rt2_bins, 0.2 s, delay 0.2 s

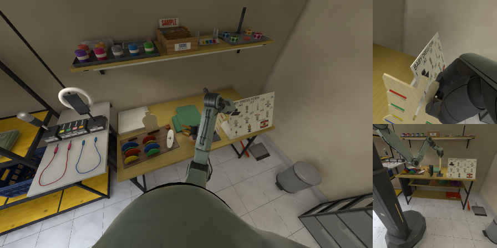R 650 -340 1123, 37 -5 -93, 11 -99 9, 0, tips 20 47 148, 30 65 150, 7 64 150, -14 52 67. Base. Head -10 49. Camera 106 -13 1679, 64 -11 -76, -17 -99 0

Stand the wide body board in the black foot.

0 134 129 125 127 131 128 254 128 128 128 128 128 128 128 128 128 128 128 128 128 128 128 128 128
